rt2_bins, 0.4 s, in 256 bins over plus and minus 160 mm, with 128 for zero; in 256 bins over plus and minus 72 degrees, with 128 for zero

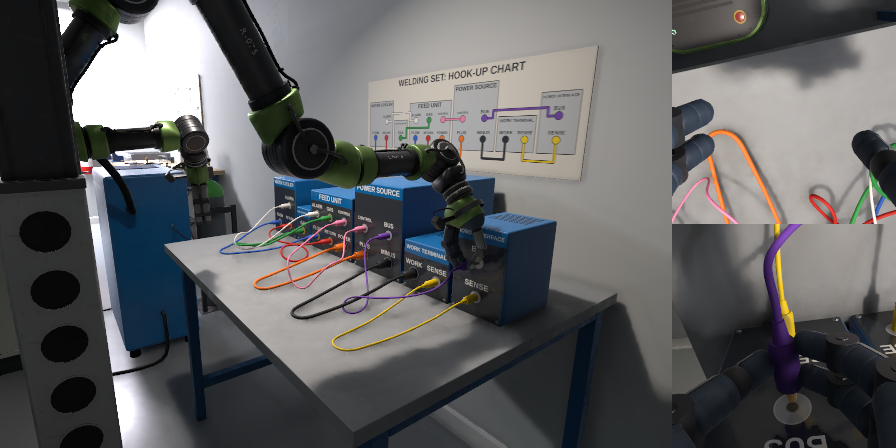R 630 -307 945, 15 0 -99, 3 100 1, 11, tips 0 -14 145, 12 14 146, -12 15 146. L 229 288 1003, 6 -2 -100, 29 96 0, 84, tips 0 51 146, 12 -50 147, -12 -51 147. Base. Camera -86 -847 1230, 55 81 -22, 83 -56 0

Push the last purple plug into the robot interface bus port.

0 142 128 129 128 127 127 255 128 128 128 128 128 128 128 128 128 128 128 128 128 128 128 83 128 128 128 128 128 128 128 128 128 128 128 128
